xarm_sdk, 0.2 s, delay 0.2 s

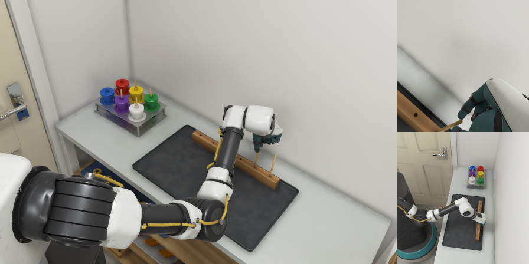R 560 -515 988, 0 0 -100, 92 -39 0, 4, tips 15 33 123, 16 60 125, 6 43 74, -10 40 66, -22 40 59. Base. Camera -312 -401 1815, 73 7 -67, 15 -99 5
arm.set_servo_cartesian([560.1, -515.2, 987.6, 179.9, 0.1, 67.1])
arm.set_gripper_position(35)
arm.move_thumb(15.4, 32.8, 123.5)
arm.move_index(15.7, 60.2, 124.9)
arm.move_middle(6.2, 43.3, 73.9)
arm.move_ring(-10.0, 40.4, 65.8)
arm.move_little(-21.7, 39.6, 59.1)
base.move(0.0, 0.0, 0.0)

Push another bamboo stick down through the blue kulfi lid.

arm.set_servo_cartesian([559.7, -515.7, 983.5, 179.8, 0.2, 67.1])
arm.set_gripper_position(0)
arm.move_thumb(14.5, 36.6, 123.8)
arm.move_index(16.8, 53.7, 125.5)
arm.move_middle(6.1, 43.4, 74.0)
arm.move_little(-21.6, 39.6, 58.8)
base.move(0.1, 0.2, 0.0)
